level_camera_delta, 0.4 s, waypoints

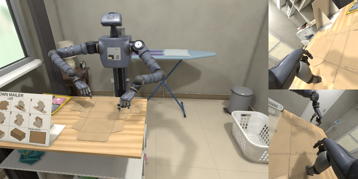R -391 664 1161, 16 98 -15, 75 -22 -62, 46, tips 15 5 122, 15 90 126, 6 43 74, -10 40 66, -22 39 59. L -92 664 978, -15 98 -16, 69 22 69, 47, tips 15 -3 125, 15 -87 122, 6 -44 75, -10 -40 66, -21 -39 60. Base. Camera 745, -2 47 88, 100 3 0

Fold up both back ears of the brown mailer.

R482510459501478503477t501518484i501484481m500500500r500500501l500500500 L508509505501533497480t501488483i502518486m500500500r500500500l501501500 B500500500
